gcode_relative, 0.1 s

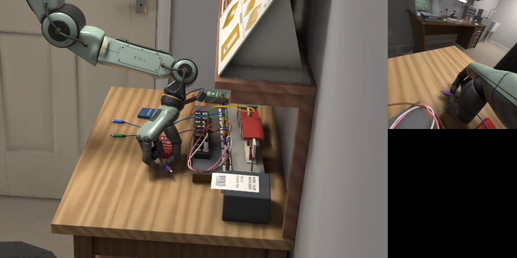R 532 -230 21, 22 -27 -94, -91 -39 -10, 0, tips 22 42 129, 26 65 131, 8 54 77, -14 51 68. Camera 402 -1720 866, 12 89 -44, 99 -11 5

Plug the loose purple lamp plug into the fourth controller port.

G91 G1 X-0.9 Y3.1 Z7.4 A1.9 B1.3 C5.7 S0.5
